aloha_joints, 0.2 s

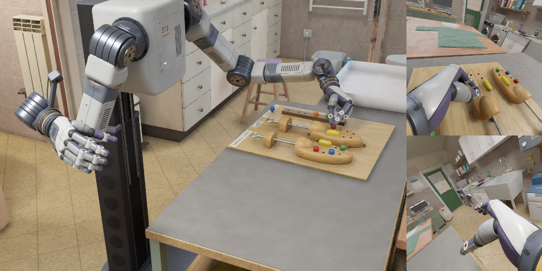R joints -20 3 96 137 86 -77 34, 223 -513 253, 87 31 -38, 40 -90 18, 96, tips 15 -12 123, 21 106 124, 4 106 125, -13 107 122, -28 104 102. L joints 26 33 -13 79 84 -63 2, 604 215 59, -13 -75 -65, -98 19 -3, 0, tips 17 -41 124, 17 -51 126, 6 -43 69, -10 -41 61, -21 -40 55. Torso joints 744. Base. Camera 789 -1280 725, -36 82 -44, 92 39 -3
[0.447, 0.574, -0.223, 1.384, 1.470, -1.099, 0.041, 0.00, 0.017, -0.041, 0.124, 0.017, -0.051, 0.126, 0.006, -0.043, 0.069, -0.010, -0.041, 0.061, -0.021, -0.040, 0.055, -0.354, 0.059, 1.674, 2.389, 1.505, -1.341, 0.586, 1.00, 0.015, -0.012, 0.123, 0.021, 0.106, 0.124, 0.004, 0.106, 0.125, -0.013, 0.107, 0.122, -0.028, 0.104, 0.102, 0.744, 0.000, 0.000, 0.000]

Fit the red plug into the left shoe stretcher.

[0.435, 0.556, -0.229, 1.333, 1.470, -1.088, -0.012, 0.00, 0.020, -0.074, 0.107, 0.024, -0.015, 0.104, 0.006, -0.044, 0.066, -0.010, -0.041, 0.059, -0.021, -0.040, 0.053, -0.352, 0.062, 1.663, 2.398, 1.490, -1.339, 0.596, 1.00, 0.015, -0.012, 0.123, 0.021, 0.106, 0.124, 0.004, 0.106, 0.125, -0.013, 0.107, 0.122, -0.028, 0.104, 0.102, 0.743, 0.000, 0.000, 0.000]
